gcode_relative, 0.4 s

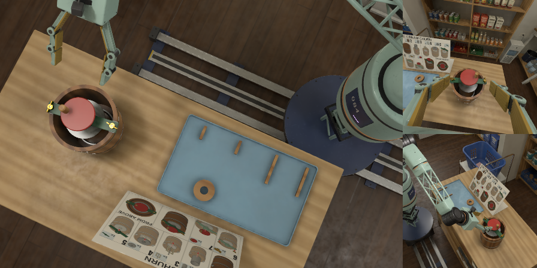R 898 -353 396, 48 48 -73, 71 -71 0, 125. Base. Camera 738 70 1506, -6 -13 -99, -93 37 1

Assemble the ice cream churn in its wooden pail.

M2
